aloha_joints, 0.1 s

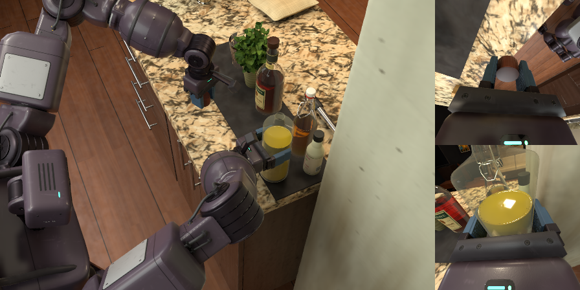R joints 128 24 -121 93 -164 80 -45, 766 63 142, 100 4 -1, 4 -100 1, 79. L joints 141 74 -126 102 119 -69 156, 644 276 173, -1 0 -100, -90 -43 1, 36. Torso joints 175. Camera 316 -601 1198, 23 55 -80, 91 -42 -3
[2.462, 1.285, -2.194, 1.788, 2.084, -1.211, 2.719, 0.39, 2.234, 0.425, -2.118, 1.631, -2.862, 1.388, -0.793, 0.84, 0.175]

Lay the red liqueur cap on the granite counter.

[2.371, 1.265, -2.204, 1.816, 2.021, -1.107, 2.753, 0.00, 2.234, 0.424, -2.119, 1.632, -2.862, 1.391, -0.793, 0.74, 0.175]
